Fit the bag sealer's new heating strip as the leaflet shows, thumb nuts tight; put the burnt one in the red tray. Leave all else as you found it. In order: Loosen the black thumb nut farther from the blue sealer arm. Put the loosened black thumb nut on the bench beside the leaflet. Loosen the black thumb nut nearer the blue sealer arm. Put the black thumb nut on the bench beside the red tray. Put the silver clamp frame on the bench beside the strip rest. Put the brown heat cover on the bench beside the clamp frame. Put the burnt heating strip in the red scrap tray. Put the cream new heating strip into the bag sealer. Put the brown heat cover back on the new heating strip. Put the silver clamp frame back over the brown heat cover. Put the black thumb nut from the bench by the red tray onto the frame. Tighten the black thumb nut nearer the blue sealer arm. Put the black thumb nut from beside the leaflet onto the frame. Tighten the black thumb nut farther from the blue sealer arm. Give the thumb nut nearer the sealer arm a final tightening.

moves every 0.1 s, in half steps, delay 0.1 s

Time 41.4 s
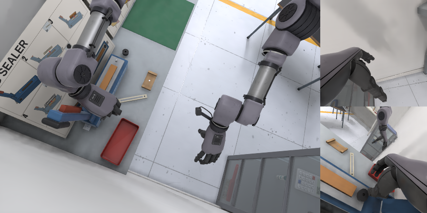C571 R485671300500600499594500465038t509521624i523574626m505573625r489540566l473538559e496603374 L575694270500600500510500600096t515512623i526395624m505394625r484394622l460398603e620603352

R483502536t506502500
R469500520t504498501
R464500508t501497501
R458500498t499494501
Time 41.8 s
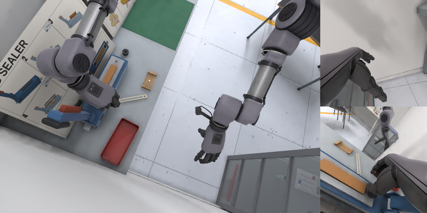C571 R483672306500600500593500464031t518527623i523574626m505573625r489540566l473538559e493604381 L575694270500600500510500600096t515512623i526395624m505394625r484394622l460398603e620603352

R453498491t497492501
R466498491t495491501
R486498492
Rt498499500
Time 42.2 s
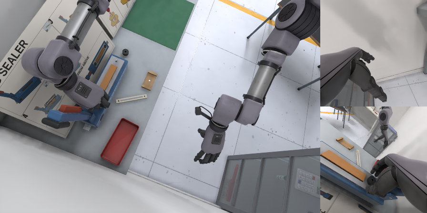C571 R475672305500600500593500464039t516520624i523574626m505573625r489540566l473538559e491600377 L575694270500600500510500600096t515512623i526395624m505394625r484394622l460398603e620603352

hold
R501500498
R511500483t500501500
R522500467
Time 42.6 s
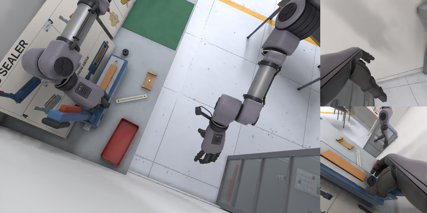C571 R475672305500600500593500464039t515520624i523574626m505573625r489540566l473538559e491600376 L575694270500600500510500600096t515512623i526395624m505394625r484394622l460398603e620603352

R529498463
R529498475
R535500489t501506499
R539498498t502509499
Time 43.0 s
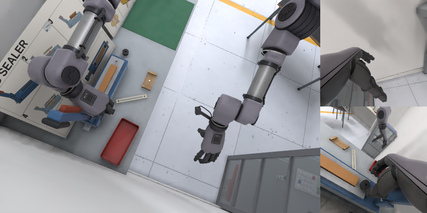C571 R479672300500600500593500464045t513514625i523574626m505573625r489540566l473538559e494600371 L575694270500600500510500600096t515512623i526395624m505394625r484394622l460398603e620603352

R537500515t505511499
R525502534t507511500
R501504541t506506500
R480500533t502500500
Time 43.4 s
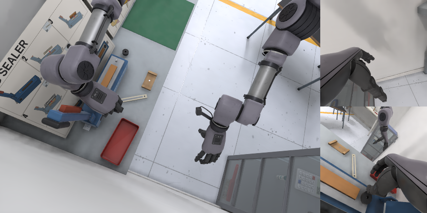C571 R486672303500600500594500465035t516524624i523574626m505573625r489540566l473538559e496604377 L575694270500600500510500600096t515512623i526395624m505394625r484394622l460398603e620603352

R473498517t499497500
R468500508t498494501
R467500494t496491501
R470498479t496492501
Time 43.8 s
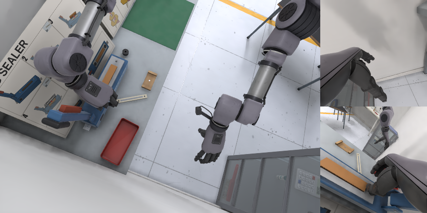C571 R481672307500600500593500464034t518525624i523574626m505573625r489540566l473538559e493604381 L575694271500600500510500600096t515512623i526395624m505394625r484394622l460398603e620603352

R481498467t495493501
R497496462t495496500
R515498467t497500500
R527500478t498502500
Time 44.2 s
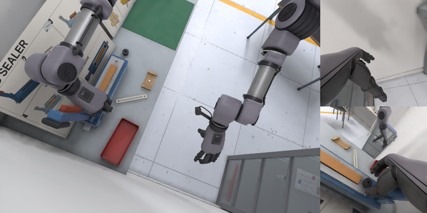C571 R478672301500600500593500464043t513515625i523574626m505573625r489540566l473538559e493600373 L575694270500600500510500600096t515512623i526395624m505394625r484394622l460398603e620603352

R532500490t500504500
R537498499t502507500
R535498514t504509499
R523502533t506510499
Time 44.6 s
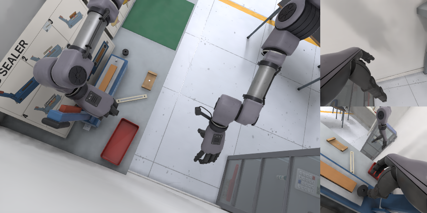C571 R482671299500600499593500464046t509513625i523574626m505573625r489540566l473538559e496602373 L575694270500600500510500600096t515512623i526395624m505394625r484394622l460398603e620603352

R502504542t507507499
R482502538t506502500
R470500522t504498501
R467500507t502497501
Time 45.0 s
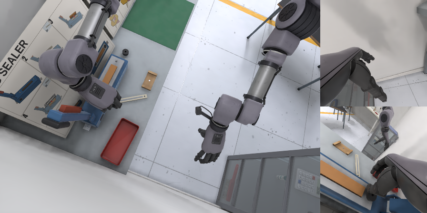C571 R484672305500600500593500464033t516526623i523574626m505573625r489540566l473538559e494605381 L575694270500600500510500600096t515512623i526395624m505394625r484394622l460398603e620603352

R468500492t499494501
R473498479t498495501
R484498471t495494501
R497496462t494496501
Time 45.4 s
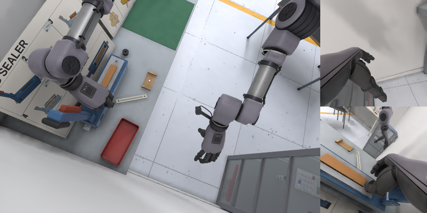C571 R478672305500600500593500464038t520521625i523574626m505573625r489540566l473538559e492602378 L575694271500600500510500600096t515512623i526395624m505394625r484394622l460398603e620603352

R514498465t494499500
R528498474t495503499
R536500488t497506499
R539498498t500509499
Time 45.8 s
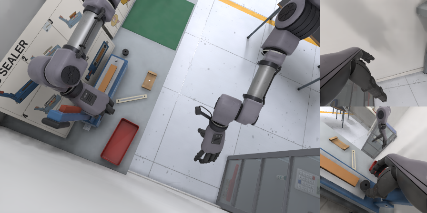C571 R479672300500600500593500464046t513512625i523574626m505573625r489540566l473538559e494600371 L575694271500600500510500600096t515512623i526395624m505394625r484394622l460398603e620603352

R535498514t503511499
R526502532t505511499
R503504540t506507500
R483502536t506502500
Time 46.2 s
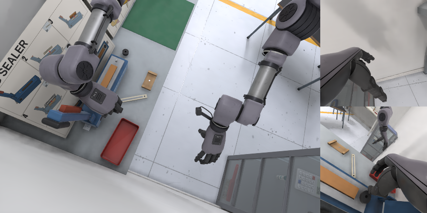C571 R486671302500600500594500465035t512524623i523574626m505573625r489540566l473538559e496604377 L575694270500600500510500600096t515512623i526395624m505394625r484394622l460398603e620603352

R471500521t504498501
R466500509t502496501
R458500498t499492501
R453502491t497490501
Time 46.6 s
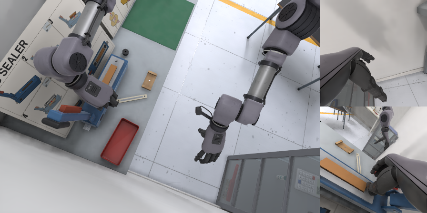C571 R481672307500600500593500464030t520529623i523574626m505573625r489540566l473538559e493604381 L575694270500600500510500600096t515512623i526395624m505394625r484394622l460398603e620603352

R465500488t495490501
hold
Rt498499500
Rt499501500
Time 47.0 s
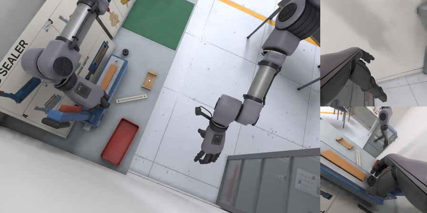C571 R475672305500600500593500464040t515519624i523574626m505573625r489540566l473538559e491600376 L575694270500600500510500600096t515512623i526395624m505394625r484394622l460398603e620603352

R502500496
R509498482t500501500
R521498468
R528498465
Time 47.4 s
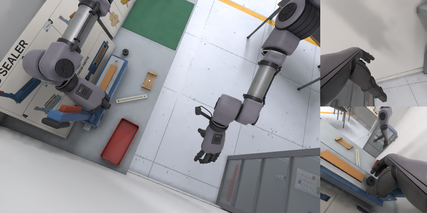C571 R476672303500600500593500464039t515520624i523574626m505573625r489540566l473538559e491600375 L575694270500600500510500600096t515512623i526395624m505394625r484394622l460398603e620603352

R530500473
R536500488t501505500
R540498497t503508500
R537498515t505511500
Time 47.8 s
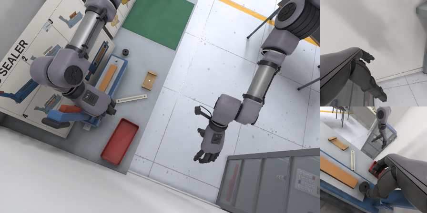C571 R481671299500600499593500464047t510512624i523574626m505573625r489540566l473538559e495601372 L575694270500600500510500600096t515512623i526395624m505394625r484394622l460398603e620603352

R525502534t507512499
R501504544t506507499
R482500534t503502500
R472498519t500498500
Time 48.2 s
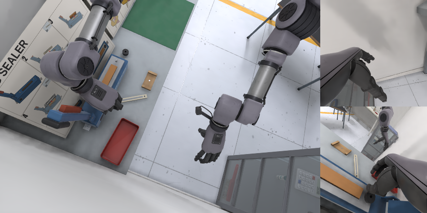C571 R485672304500600500593500465034t516525624i523574626m505573625r489540566l473538559e495605379 L575694271500600500510500600096t515512623i526395624m505394625r484394622l460398603e620603352

R468500505t498495501
R467500494t497492501
R472498480t496492501
R483498468t494492501
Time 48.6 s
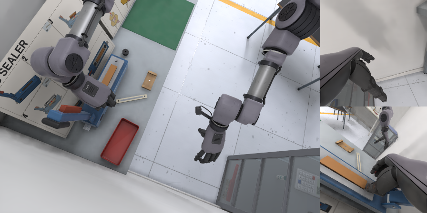C571 R479672306500600500593500464035t519523624i523574626m505573625r489540566l473538559e492603380 L575694271500600500510500600096t515512623i526395624m505394625r484394622l460398603e620603352

R497496462t494495500
R516498466t495500500
R526500477
R532500490t500504500
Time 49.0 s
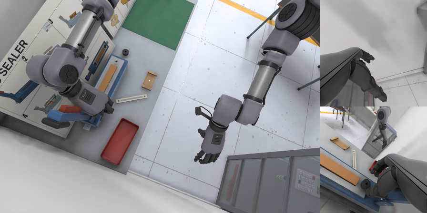C571 R479672300500600500593500464044t512514625i523574626m505573625r489540566l473538559e494600372 L575694270500600500510500600096t515512623i526395624m505394625r484394622l460398603e620603352

R537498499t502506499
R540498515t504509499
R534502534t507510499
R509504546t507507500
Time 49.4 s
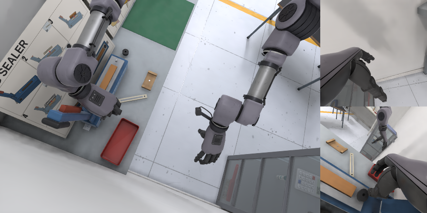C571 R486671300500600499594500465039t510520624i523574626m505573625r489540566l473538559e496603375 L575694270500600500510500600096t515512623i526395624m505394625r484394622l460398603e620603352

R482502542t504501500
R463498526t501498501
R455500512t499499500i500497499m500499500
R454502493t499502500
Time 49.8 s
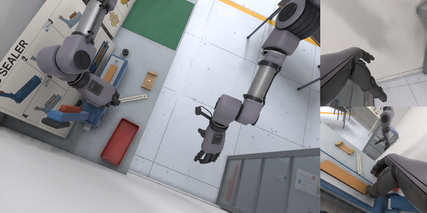C571 R482671308500600500593500464037t516521624i523574626m505573625r489540566l473538559e493605383 L575694270500600500510500600096t515512623i526395624m505394625r484394622l460398603e620603352

R458502482t500512498i499493499m500495499r500500498l500500499
R475500482t500501500i500499500m500498500r500499500l500500501
R492502494t501508499i500497500m500496499r500500499l500500499
Rt500495501i500502501m500501501r500500501l500500501
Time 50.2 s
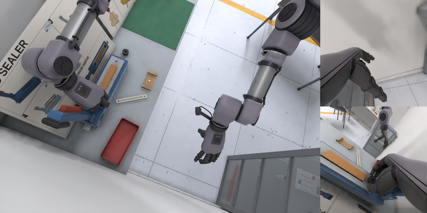C571 R475672305500600500593499464028t515527624i522569625m505570625r489540565l473538559e491600376 L575694270500600500510500600096t515512623i526395624m505394625r484394622l460398603e620603352

hold
R500500500500506500500t499494501
R500498500500542500500t499498500i500501500
R500498500502582501500
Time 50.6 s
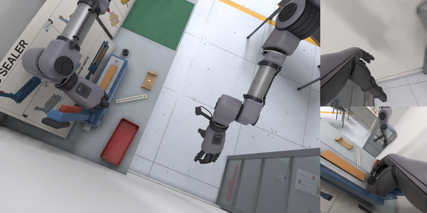C571 R475672305500600500592500461033t515523625i523570626m505571625r489540566l473538560e491600377 L575694270500600500510500600096t515512623i526395624m505394625r484394622l460398603e620603352

R501498503500604500500
R502498501497606501500
R501498498497606501500
R503500499497608501500
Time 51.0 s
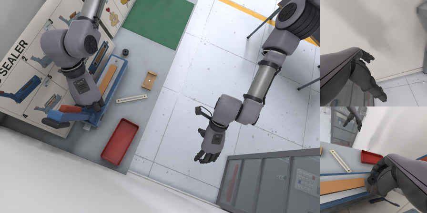C571 R475672305500600501553501415033t515523624i523571625m505571625r489540566l473538560e490606397 L575694270500600500510500600096t515512623i526395624m505394625r484394622l460398603e620603352

R504500497497608501500
R500498496497606501500
R500498496497608501500
R501500498499608502500
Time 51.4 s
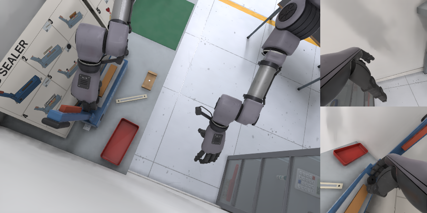C571 R475671305501600501471501404033t515523624i523571625m505571625r489540566l473538560e502613406 L575694270500600500510500600096t515512623i526395624m505394625r484394622l460398603e620603352

R501500498501608503500
R496500498501608503500
R497498496501608503500
R501500498501608503500
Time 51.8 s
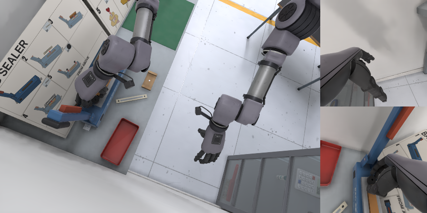C571 R475672305501600500413501450033t515523624i523571625m505571625r489540566l473538560e518618398 L575694270500600500510500600096t515512623i526395624m505394625r484394622l460398603e620603352

R501498498501608503500
R500498500503608504500t500502500i500498500m500498500
R498498499504608502500t500505500i499495500m500495500
R498498499502602501500m500495500
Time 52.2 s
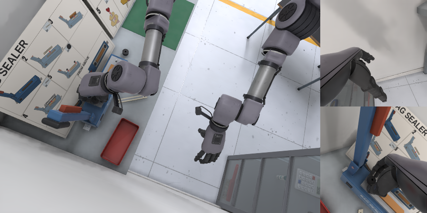C571 R475672305500600499403500523031t515524624i523570625m505570625r489540566l473538560e525615380 L575694270500600500510500600096t515512623i526395624m505394625r484394622l460398603e620603352

R498496499502566501500t500504500i499495500m500494500
Rt500504500i499494500m500494500
R501500503t501499500m500494500
Ri500499500m500494500
